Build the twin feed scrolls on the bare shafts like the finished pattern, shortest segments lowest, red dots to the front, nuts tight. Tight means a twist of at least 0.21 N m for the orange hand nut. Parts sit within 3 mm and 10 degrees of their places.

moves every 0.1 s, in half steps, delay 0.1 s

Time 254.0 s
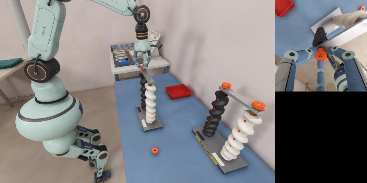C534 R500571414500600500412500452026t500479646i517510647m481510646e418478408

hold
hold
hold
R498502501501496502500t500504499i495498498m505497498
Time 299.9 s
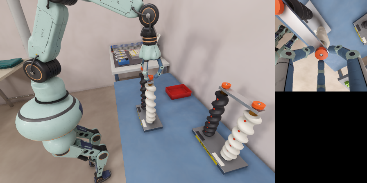C534 R507571382500600500570500429039t500473646i524514646m476514646e425481397

R500500500500390500500
R500500500502390499500
R500500500501392502500
R502500499501392502500
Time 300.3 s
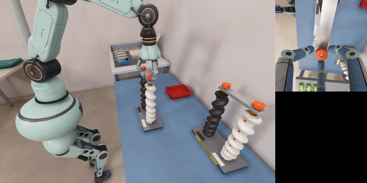C534 R507571382500600500600500504039t500473646i524514646m476514646e425481397

R503500501501390502500
R500500500500390500500
R498500501500388500500
R498500501501390502500
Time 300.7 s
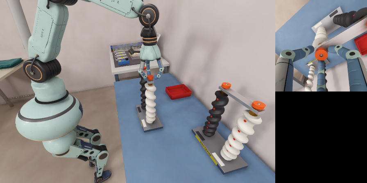C534 R507571382500600500564500577039t500473646i524514646m476514646e425481397

R500500500501392502500
R502500499500390500500
R500500500500388500500
R500500500500390500500t500505500i496498500m503498500
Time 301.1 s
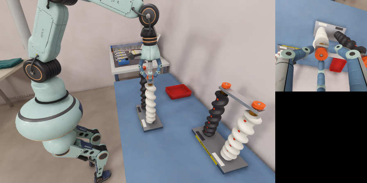C534 R507571382500600500487500599039t500473646i524514646m476514646e425481397

R500500500500390500500
R500500500500392500500i496498500
R500500500501410502500t500505500i496498500m503498500
R500500500500432500500t500505500i496498500m503498500
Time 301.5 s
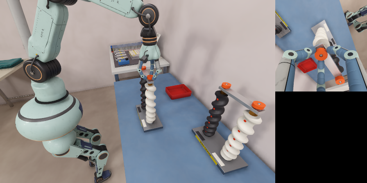C534 R507571382500600500422500562031t500477647i520512646m479512646e425481397

R500500500500464500500t500499500i496498500m503498501
R498500501500492500500t500501499i499499499m501500500
R498500501500524500500t500505498i496497498m505499498
R500500500500554500500t500510497i492495496m509497496
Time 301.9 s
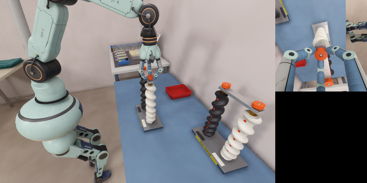C534 R507571382500600500417500556028t500478647i518510646m480511647e425481397

R500500500500580500500t500511496i489494495m511495495
R500500500500600500500t500507497i492496497m506496497
R498500501499610498500t500507497i492496496m506495497
R498500501499612498500t500508497i491495496m507495497
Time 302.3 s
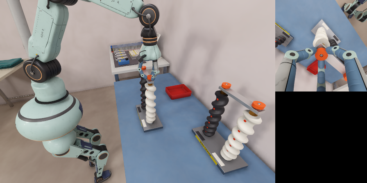C534 R507571382500600500472500596026t500479647i518510646m481511646e425481397

R500500500500610500500t500509496i490494495m508494496
R500500500500610500500i490494495m509494495
R500500500500612500500
R500500500500612500500
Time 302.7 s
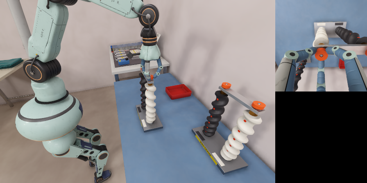C534 R507572382500600500552500586026t500479646i518510646m481510646e425481397

R500500500499612498500m509494496
R500498500499610498500
R500498500500610500500
R500500500500612500500
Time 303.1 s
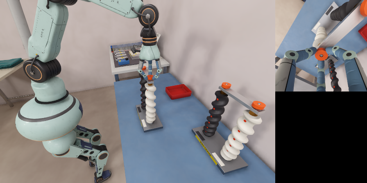C534 R507572382500600500598500519026t500480646i518510646m482510646e425481397

R500500500499610498500
R500500500499610498500
R502500499499610498500
R502500499500610500500
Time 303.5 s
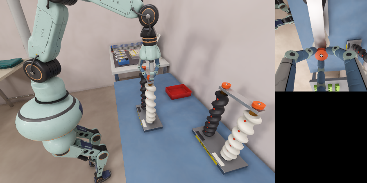C534 R507572383500600500581500441026t500479646i518510646m482510646e425481397

R500500500500612500500
R499500498499610498500
R499500498499610498500
R499500498499612498500
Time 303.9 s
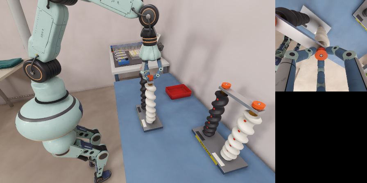C534 R507572383500600500510500401026t500479646i518510646m482510646e425481397

R499500498500610500500
R500500500500610500500
R499500498498610501500
R499500498497610499500
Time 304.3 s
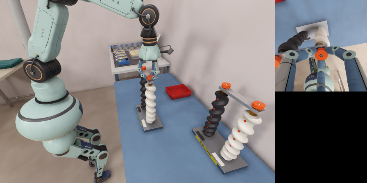C534 R507572383500600500434500425026t500479646i518510646m482510646e425482397

R499500498499610498500
R499500498499602498500
R499500498500564500500
R500500500500524500500
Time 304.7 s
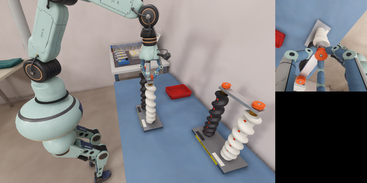C534 R507572382500600500401500484026t500479646i518510646m482510646e425481397

hold
hold
R499498498500496500500t500507498i492496497m506495497
R499498498500488500500t500502499i497499499m502498499
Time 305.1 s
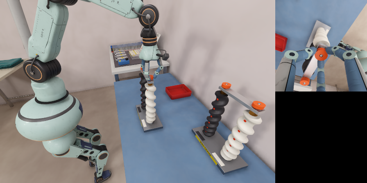C534 R507572382500600500401500485026t500479646i518510646m481510646e425481397

R497498499501452502500t500499500i501500500m499501500
R498498501501412502500t500497500i503501500m498502500
R500498500500392500500t500496500i505502500m497504500
R500500500500390500500
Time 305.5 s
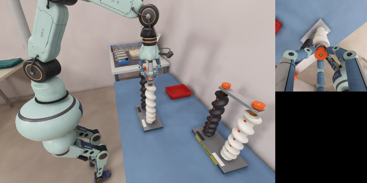C534 R507571382500600500424500435032t500476647i520512646m479511646e425481397

R500500500501390502500t500497500
R500500500501392502500
R500500500500390500500i501501500m499501500
R500500500500392500500
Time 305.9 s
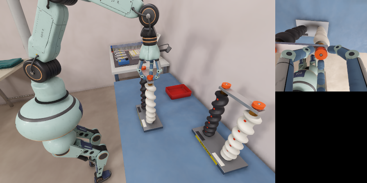C534 R507571382500600500496500400037t500473647i523513646m477513646e425481397

R500500500501390502500
R500500500501388502500
R500500500501388502500
R500500500500390500500
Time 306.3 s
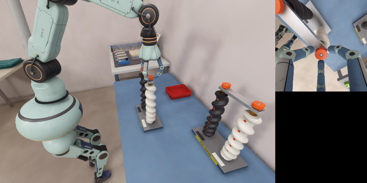C534 R507571382500600500571500430038t500473647i523513646m476513646e425481397

R500500500500392500500
R500500500501390502500
R500500500501390502500
R500500500501390502500
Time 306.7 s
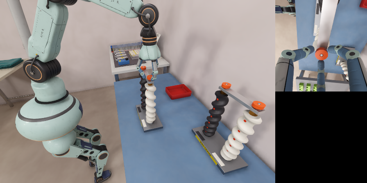C534 R507571382500600500600500505038t500473647i523513646m476513646e425481397

R500500500500392500500
R500500500500390500500
R500500500501390502500
R500500500501392502500
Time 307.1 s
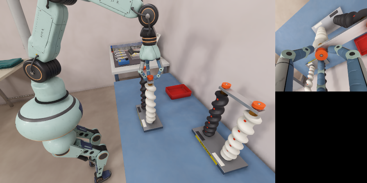C534 R507571382500600500564500576039t500473647i523513646m476513646e425481397

R500502500500390500500
R500500500500390500500
R500500500500390500500
R500500500500390500500t500506500i496498501m504498501
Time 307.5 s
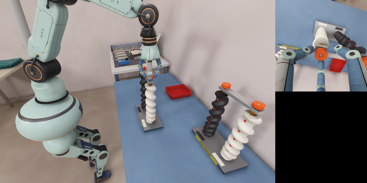C534 R507572382500600500487500599039t500473647i523513646m476513646e425481397

R500500500501390502500
R500500500501394502500i496498500m504498500
R500500500500410500500t500506500i495497500m505497500
R500500500500430500500t500501500i495497500m505497500
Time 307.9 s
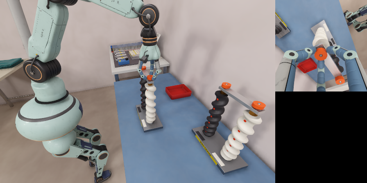C534 R507572382500600500422500562029t500478647i519511647m480511647e425481397

R501500502500464500500i495497500m501500500
R499500503500494500500t500504498i498498498m504499498
R498500501500526500500t500509497i494496496m508497496
R500500500500552500500t500511496i491495495m510495496
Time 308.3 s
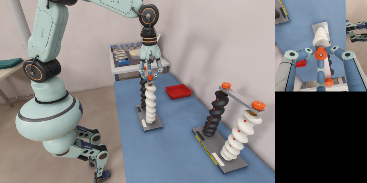C534 R507571382500600500417500556027t500478647i518509647m481511647e425481397

R500500500499580498500i490496496
R498500501499600498500t500510496i488495495m509493496
R498500501500608500500t500509497i489496496m508493496
R500500500500610500500t500510496i489496495m509492495
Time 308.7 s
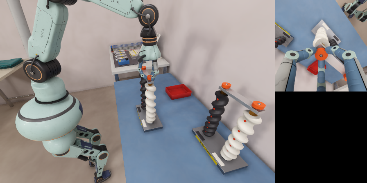C534 R507572382500600500472500596026t500479647i518509647m482511647e425481397

R500500500500610500500t500511496i488495495m510492495
R500500500500612500500t500511495i487494494m511491494
R500500500500610500500
R500500500499610498500
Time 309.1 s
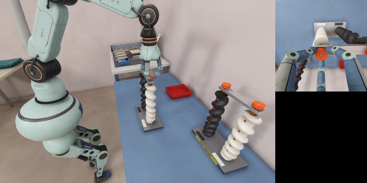C534 R507572382500600500552500586026t500480647i518510647m482511647e425481397

R500500500499610498500
R500500500500610500500
R502500499500610500500
R502500499499612498500
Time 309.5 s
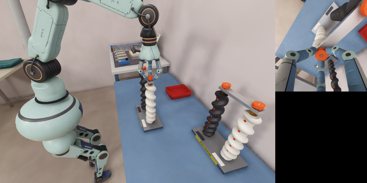C534 R507572383500600500598500520026t500480647i518510647m482511647e425481397

R500500500499612498500
R500500500500610500500
R501500497500612500500
R499500498499610498500
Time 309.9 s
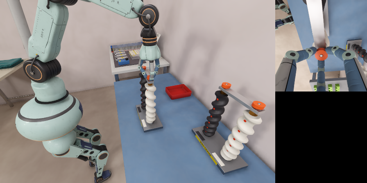C534 R507572383500600500580500440026t500479647i518509647m482511647e425482397

R499500498499608498500t500511496i487496494m510491495
R499500498500610500500
R499500498500610500500
R499500498499612498500
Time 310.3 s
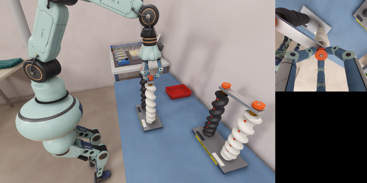C534 R507572383500600500511500401026t500479647i518510647m481510647e425482397

R499500498497612499500
R497500499500610500500
R497500499500612500500
R497500499500610500500
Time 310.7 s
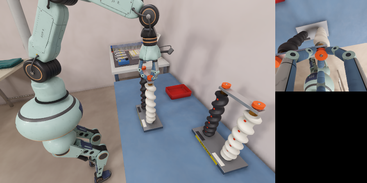C534 R507572382500600500433500425026t500479647i517510647m481510647e425482397

R497500499497610499500
R497500499497602499500
R498500501500564500500
hold
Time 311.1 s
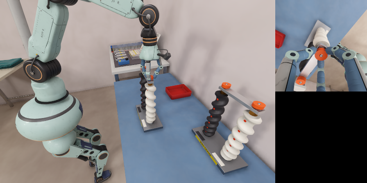C534 R507572382500600500401500484026t500479647i517510646m481510647e425482397

R498500501500504500500
hold
hold
R498500501500496500500t500508497i491496496m508494496
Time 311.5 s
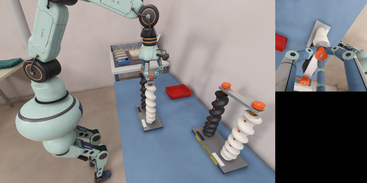C534 R507572382500600500401500486026t500479647i517510646m481510647e425481397

R497500502500488500500t500503499i497499499m503498499
R497500502501452502500t500499500i501501500m499501500
R498500501501412502500t500497500i503502500m497502500
R500500500500392500500t500495500i504502500m496504500
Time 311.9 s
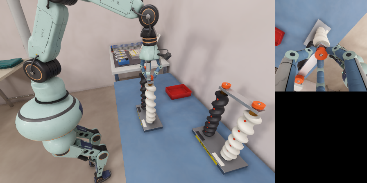C534 R507572383500600500412500452030t500477648i519512647m480510647e425481397

R500500500500390500500t500493499i506502500m495504500
R500500500500388500500t500496499i506502500m497503500
R500500500501390502500i503501500
R500500500501390502500
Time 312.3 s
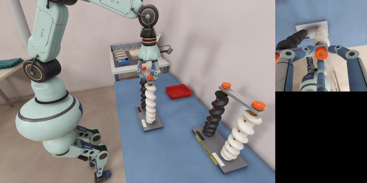C534 R507572383500600500476500403041t500472647i525514647m476514647e425481397

R500500500500390500500t500501500i499500500
R500500500500390500500
R500500500501392502500
R500500500501390502500
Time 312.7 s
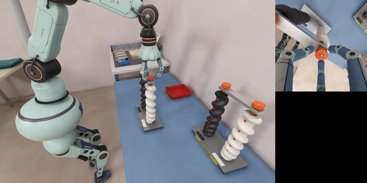C534 R507572383500600500554500416040t500473647i524514647m476514647e425481397

R500500500501390502500
R500500500500392500500
R500500500500388500500
R500500500501390502500
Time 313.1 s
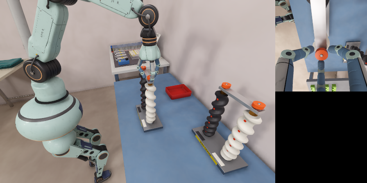C534 R507572383500600500599500484040t500473647i524514647m476514647e424481397

R500500500501390502500
R500500500500392500500
R500500500500390500500
R500500500501390502500
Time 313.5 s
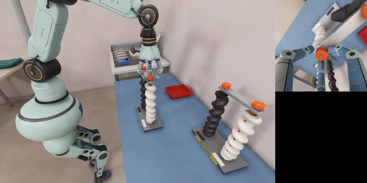C534 R507572383500600500579500561040t500473647i524514647m476514647e424481397

R500500500501390502500
R500500500500390500500
R500500500500390500500
R500500500500390500500
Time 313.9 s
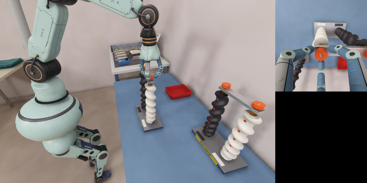C534 R507572383500600500508500600040t500473647i524514647m476514647e425481397

R500500500500392500500t500505500i495497500m505497500
R500500500500390500500
R500500500499392503500t500505500i495497500m505497500
R500500500499408503500t500505500i495497500m505497500
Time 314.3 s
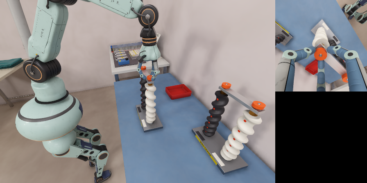C534 R507572382500600500432500574030t500477647i520512647m480511647e425481397

R500500500500432500500t500501500i495497500m505497500
R498500501502462499500i495497500m501500500
R498500501500494500500t500504498i496497498m505498498
R500500500500526500500t500509497i493495496m509497496
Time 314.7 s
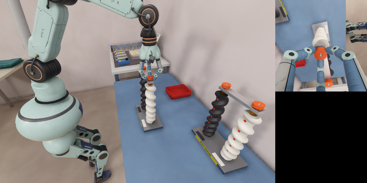C534 R507572383500600500413500550028t500476647i517510648m480510648e425481397

R500500500500552500500t500511496i491494495m512495495
R500500500499580498500t500509497i492496496m509496496
R500500500499600498500t500508497m508495496
R498500501500608500500i491496496m508494496
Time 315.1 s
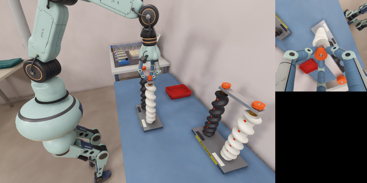C534 R507572383500600500453500588026t500478647i518510647m482511647e425481397

R500500500500610500500t500509496i490495495m509493495
R500500500500612500500t500510496i489495494m511493494
R498500501499612498500i489494494m511492494
R498498501499612498500
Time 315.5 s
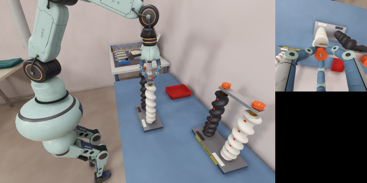C534 R507572383500600500533500594026t500478647i517510646m482510647e425481397

R500498500500612500500
R500498500500610500500
R497498499499610498500
R497500499499610498500
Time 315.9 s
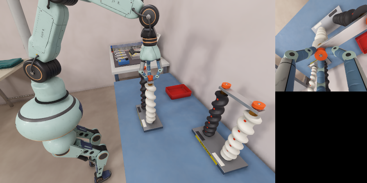C534 R507572383500600500592500539026t500479647i517510646m482510647e425481397

R500498500500610500500
R500498500500610500500
R498500501499612498500
R498498501499612498500
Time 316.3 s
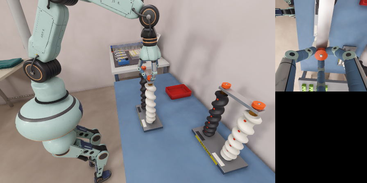C534 R507572383500600500591500458026t500479647i517511646m482511647e425482397

R499498498499610498500
R499500498499612498500
R498498501499610498500
R498498501500612500500
